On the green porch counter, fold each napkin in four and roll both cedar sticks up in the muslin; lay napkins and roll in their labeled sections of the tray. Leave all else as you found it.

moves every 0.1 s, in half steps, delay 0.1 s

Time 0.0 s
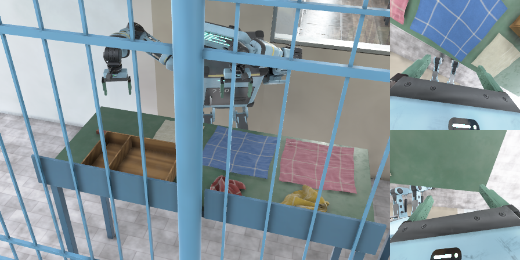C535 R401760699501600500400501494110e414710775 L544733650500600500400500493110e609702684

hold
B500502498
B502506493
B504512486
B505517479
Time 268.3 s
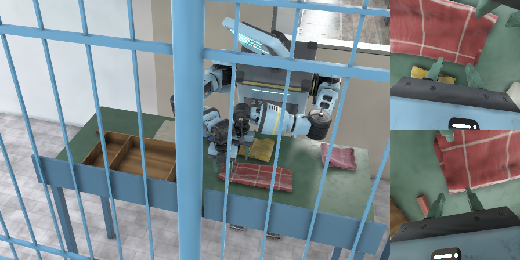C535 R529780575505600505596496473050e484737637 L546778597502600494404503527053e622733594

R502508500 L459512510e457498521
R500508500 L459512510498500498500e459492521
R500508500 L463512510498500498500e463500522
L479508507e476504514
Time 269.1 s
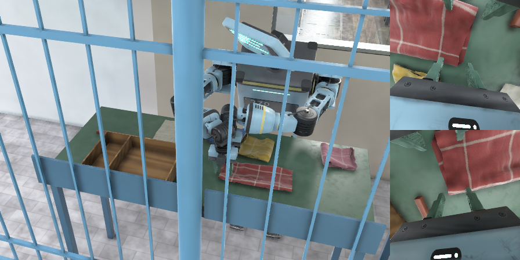C535 R529782575505600505596496474050e484738637 L535782599504600493404505527053e610733600

hold
R502514502 L500514500492500503503
R503526504 L500526500486502504500
R503532504 L500530500
R500528502 L500526500496500501500
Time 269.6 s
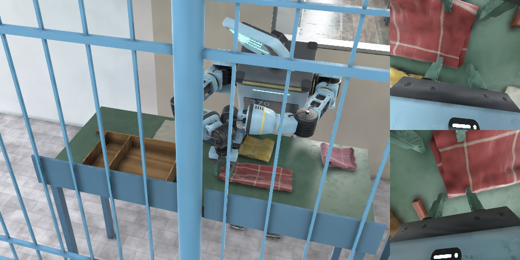C535 R530785576505600505596496474050e484740637 L535785600502599487404505527056e611734600

R500520502 L500516500
hold
hold
hold
hold
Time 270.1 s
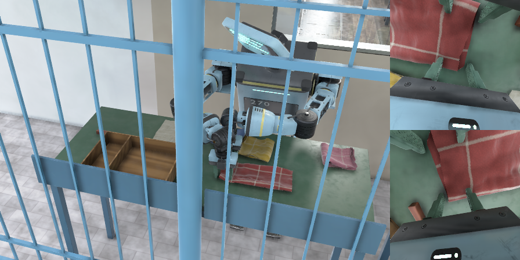C535 R530789576505600505596496473050e484742637 L535788599502599486404505527056e611736600

hold
R500498500
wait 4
R502502500 L500502500
R502504500 L500504498
R500506500 L500506498
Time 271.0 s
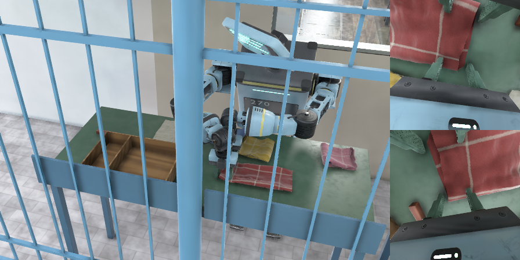C535 R530788576505600504596496473050e484742637 L535788599502599486404505527056e611736600

L500506500
R500504500 L500504500
R500504500 L500504500
R500506500
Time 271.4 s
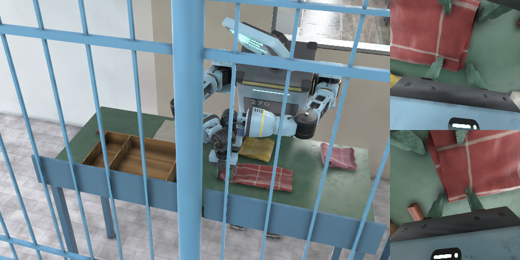C535 R530789576505600504596496473050e484742637 L535789599502599486404505527056e611736600

R500506500500500500496 L502504500500500500495
R502506500 L504504497
R506504499500500500496 L506504497500500498495
R508504499 L508504497
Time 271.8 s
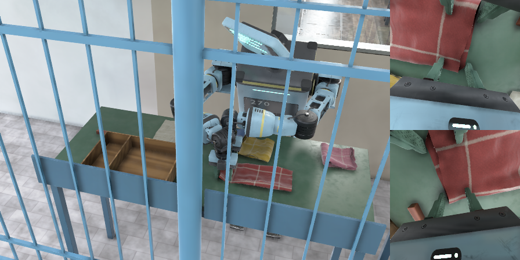C535 R530790576505600504596497473047e484743637 L535789599501599486404505527051e611737600

R508504499500500498494 L510504496500500498493
R508504499 L510504496
R506504499500500498497 L508504497500500498497
R508504497 L506504497
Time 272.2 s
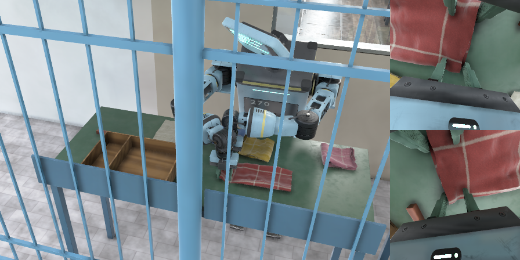C535 R531790576505600504596497473038e485743637 L536789599501599486404505527040e612737599

R508504497502500500495 L508504497500500500495
L508504497
R506504499500500500497 L506504497500500500496
R504504499 L506504497
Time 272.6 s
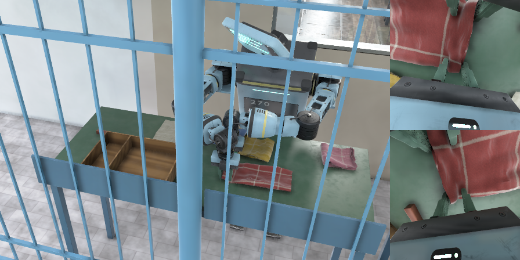C535 R532790575505600505596497473030e486743636 L538789599501599486404505527033e614737598

R504504499500500500497 L506504497500500498496
R504504497 L506504497
R504504497500500500496 L504504497500500500496
R504504499 L506502497
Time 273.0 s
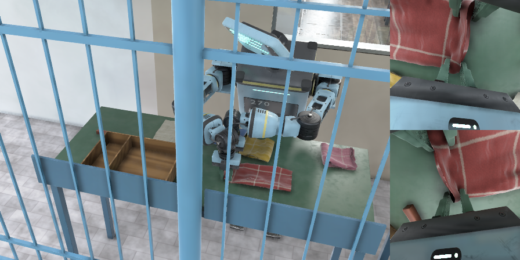C535 R533790575505600504596497473024e486743636 L539789599502599486404506527025e614737598

R504504499502500500496 L506504497500500500495
R504504499 L506504497
R504504499500500500497 L504504497500500500496
R504504497 L504504497
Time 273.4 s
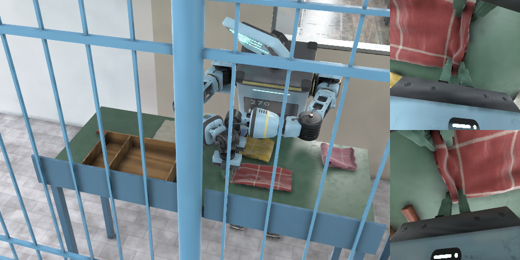C535 R534790575505600505596496473016e487743636 L540789598502599486404506527016e615737598

R504504497500500500494 L506504497500500500494
R508504497500500500494 L510504496500498500494
R508504497500500500495 L508504497
R504504499502500500495
